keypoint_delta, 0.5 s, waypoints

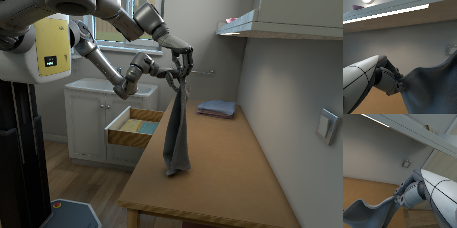R 58 135 859, 22 97 14, 85 -12 -52, 0, tips 17 42 135, 26 54 136, 9 54 136, -12 51 132. L 68 246 1017, 49 75 -43, -86 33 -40, 0, tips 17 -39 135, 25 -55 136, 8 -53 137, -11 -52 132. Base. Camera 1363, 3 33 94, 100 -8 0

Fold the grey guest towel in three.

R489483477498501495509496499t505536482i493480490m496489493r500500500 L515427492467523517470523508t505461482i494521490m497512493r500499500 B500500500
